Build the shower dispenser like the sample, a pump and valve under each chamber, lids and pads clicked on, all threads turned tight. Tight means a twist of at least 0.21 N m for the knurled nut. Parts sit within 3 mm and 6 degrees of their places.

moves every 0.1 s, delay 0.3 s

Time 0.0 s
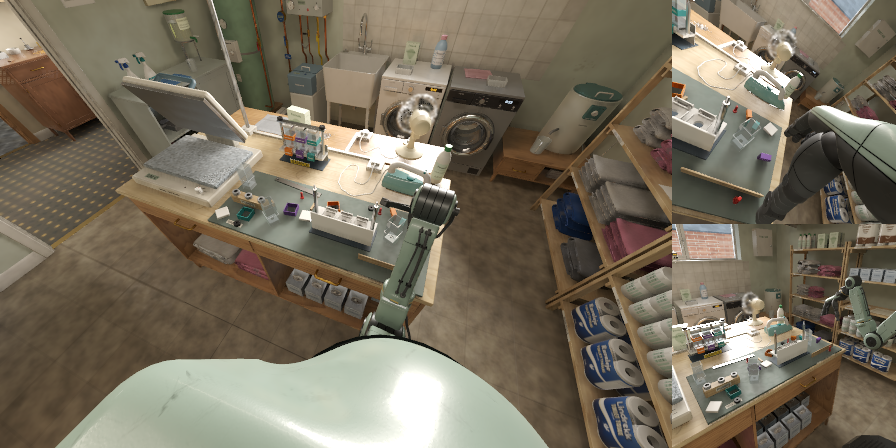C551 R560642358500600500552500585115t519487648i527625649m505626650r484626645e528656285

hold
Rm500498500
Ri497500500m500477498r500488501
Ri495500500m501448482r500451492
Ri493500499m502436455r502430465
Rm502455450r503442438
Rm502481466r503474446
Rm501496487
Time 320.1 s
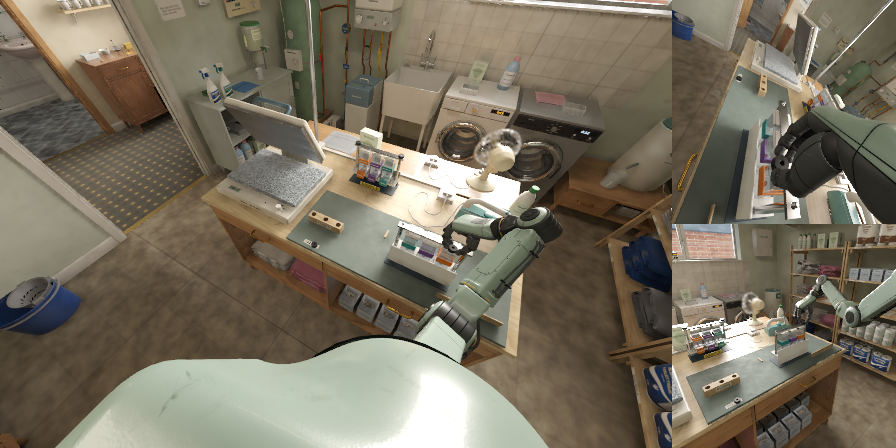C551 R601670361500600500442500582020t520536648i531574650m507575649r486552567e561640286

hold
hold
R507494500500495500500
R516489501500490500500
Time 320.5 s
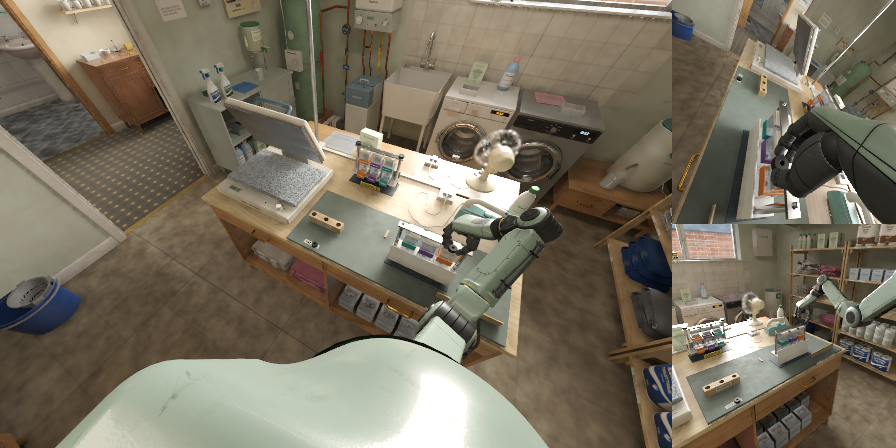C551 R601670361500600500442500582020t520536648i531574650m507575649r486552567e561640286

R523488503500486500500
R526491503500484500500t501523493i498486496
R524496503500485500500
R520503502500487500500
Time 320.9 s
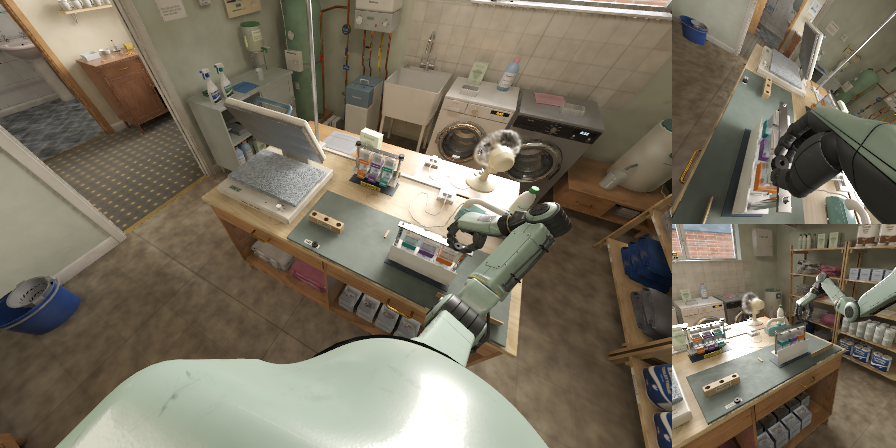C551 R607667362500600500432500573020t520536648i531574650m507575649r486552567e568632290

R514508501500490499500
R507511500500495499500
R503510500500498499500
R501505500
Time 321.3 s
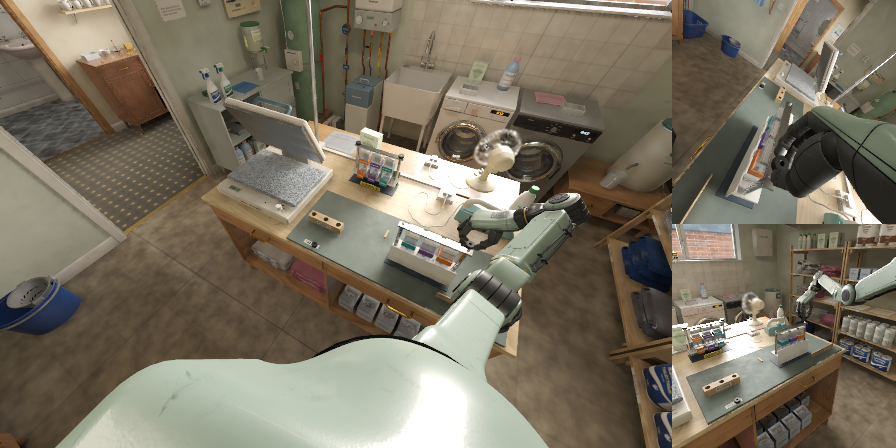C551 R616667363499600500419500558020t519535648i531573650m507575649r486552567e577616296

hold
hold
hold
hold
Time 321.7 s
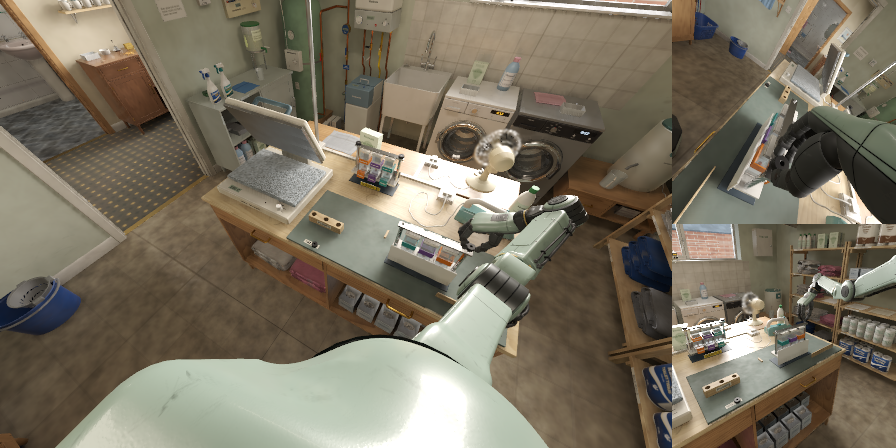C551 R617670363500600500417500556020t519535648i531573650m507575649r486552567e578615296

R501503501
R502504502500500501500
R502504501
R502503500
R501502500
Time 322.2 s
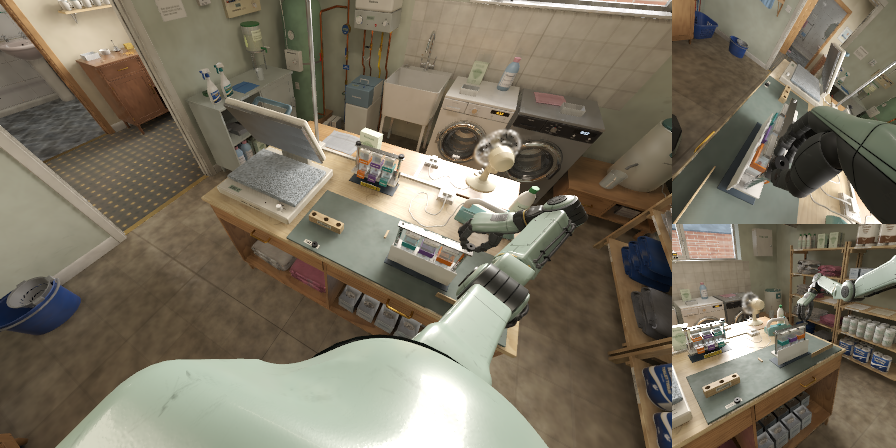C551 R617671363500600500417500556020t519535648i531573650m507575649r486552567e579614297

R500501501t503524492i497487495m500489496
hold
R499500501
R498500500
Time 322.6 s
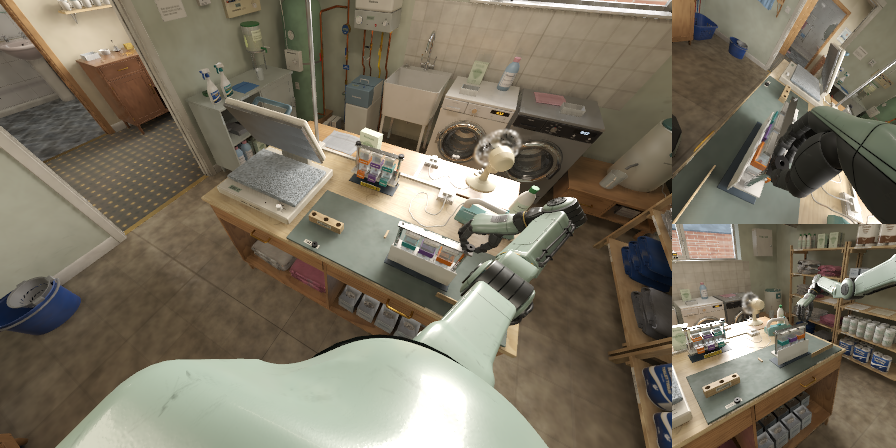C551 R618672363499600500418499557020t519535648i531573650m507575649r486552567e579612297

hold
R499500499
R500500499
hold
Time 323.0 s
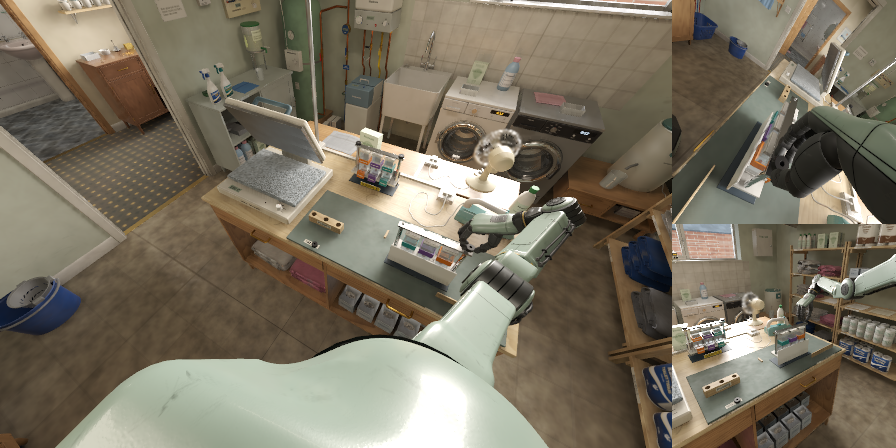C551 R617672363499600500418500557020t520535648i530573650m508574649r486552567e579613297

R501500500
R501501500
R500502501
R499503501
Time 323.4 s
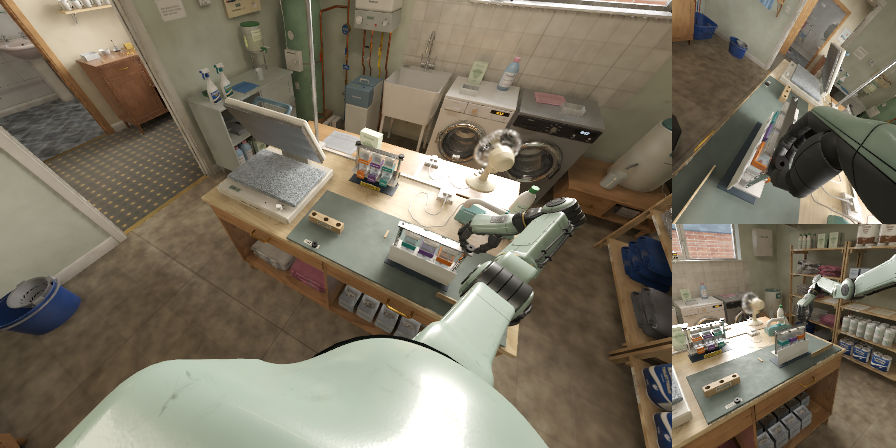C551 R618672363499600500417500557020t520535648i530573650m508574649r486552567e579613297

R499504500
hold
hold
hold
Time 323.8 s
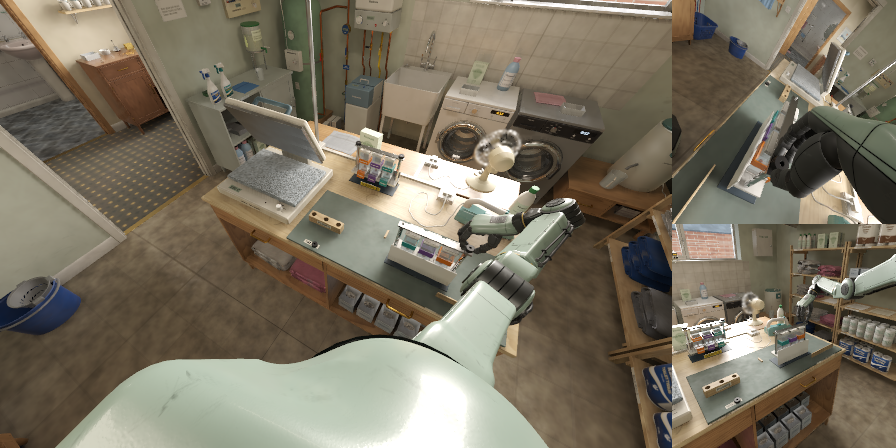C551 R618673363499600500418500557020t520535648i530574650m508574649r486552567e579613297

R499501500500506500500
R499501500500511500500
R499501500500514500500
R499501500500516500500
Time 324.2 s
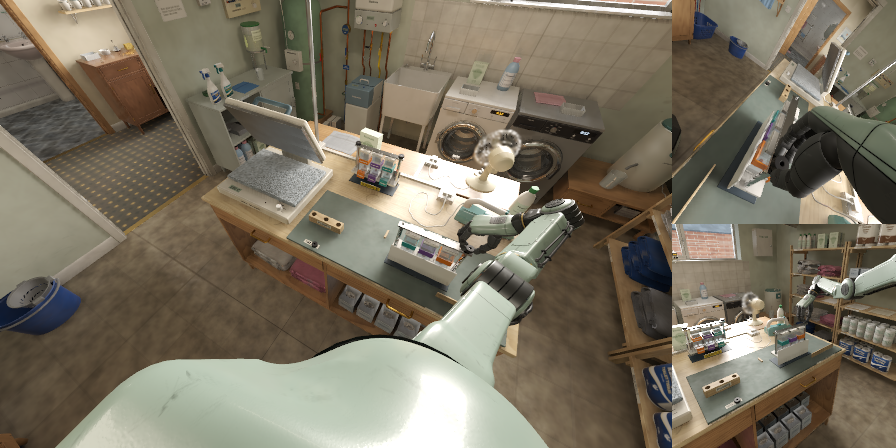C551 R618674363499600500420500559020t520535648i530573650m508574649r486552567e578615296

R499501500500516500500
R500501501500516500500
R500501501500516500500
R499502500500516500500
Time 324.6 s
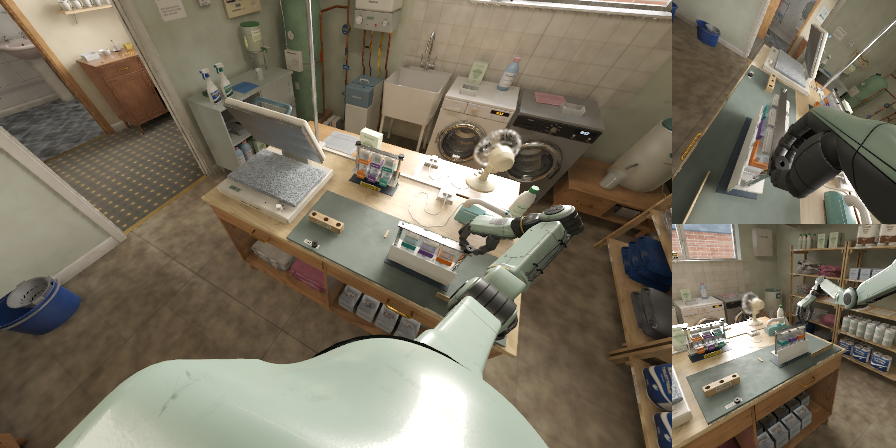C551 R618673363500600500435500576020t519535648i530573650m508574649r486552567e574625291

R499502500500516500500
R500501501500517500500
R500501501500517500500
R499501500500516500500
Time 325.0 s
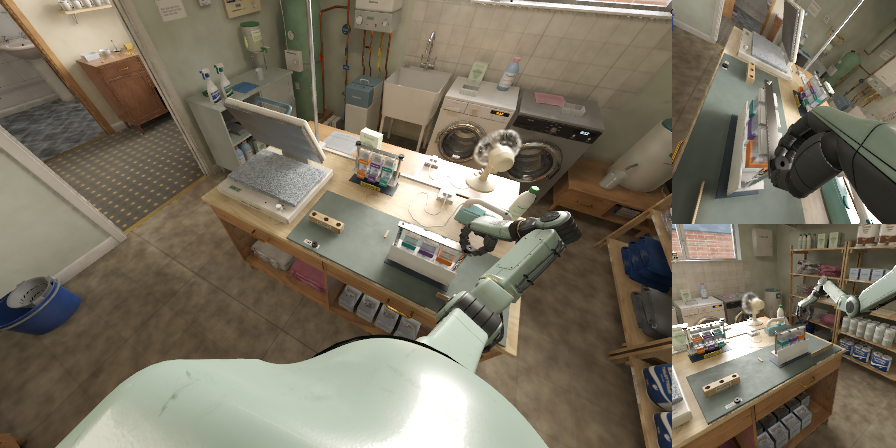C551 R618674363500600500455500589020t519535648i530573650m508574649r486552567e569633287

R500502501500516500500
R500501501500516500500
R499501500500516500500
R499502501500516500500
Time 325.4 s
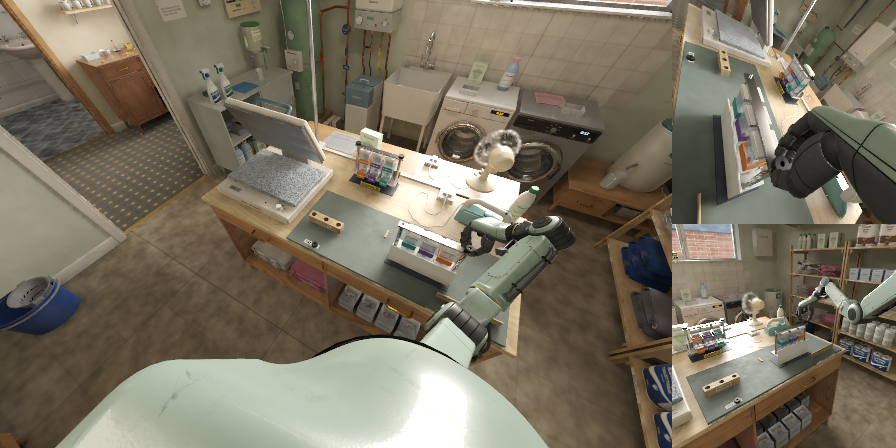C551 R618674363500600500475500597020t519535648i530573650m508574649r486552567e565638285

R500501501500516500500t505525493
R500501500500516500500
R500501501500516500500
R499502501500516500500
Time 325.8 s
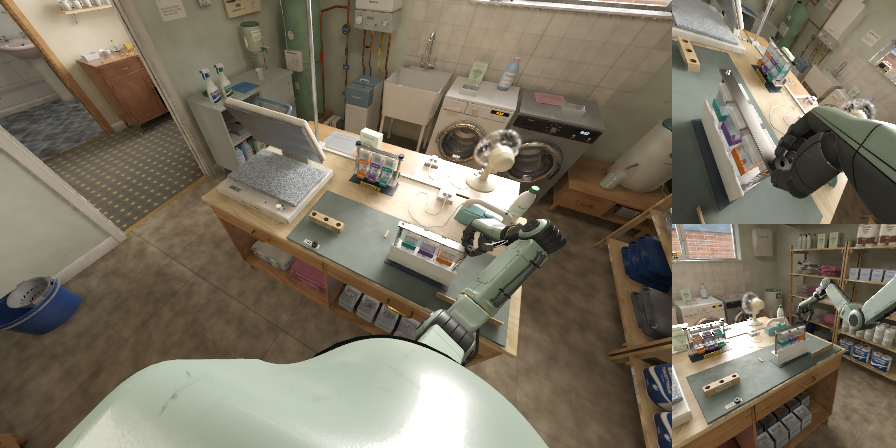C551 R618674364499600501502499600020t519534648i530573650m508574649r486552567e559644282

R499502500500516499500
R499502501500516499500
R499501501500516500500
R500502501500516500500
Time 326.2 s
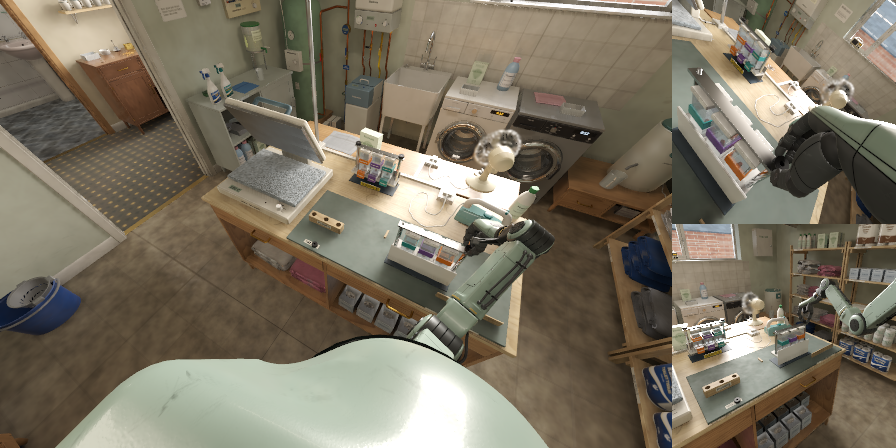C551 R618674364500600501526499596020t520535649i530573650m508574649r486552567e554648281

R500502501500516500500
R499501501500516500500
R499502501500516500500
R499502501500516500500
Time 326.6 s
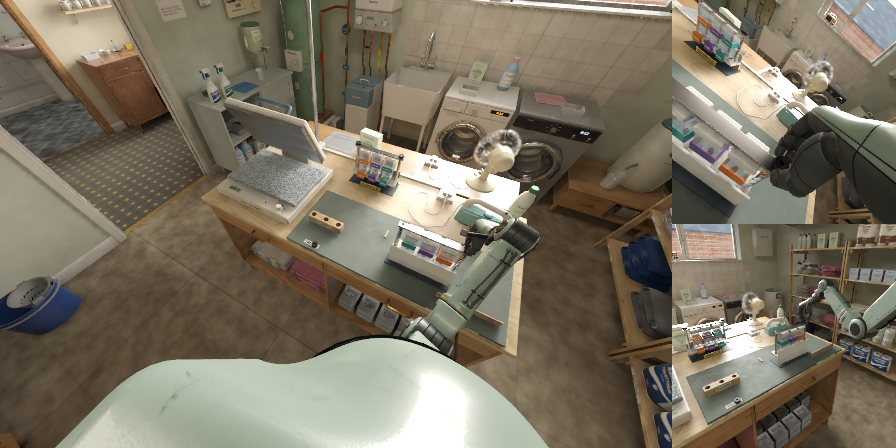C551 R618674364500600501546499589020t520534649i530573650m508574649r486552567e551650280

R500501501499516500500
R500501501499516500500
R499502501500516500500
R499502501500516499500
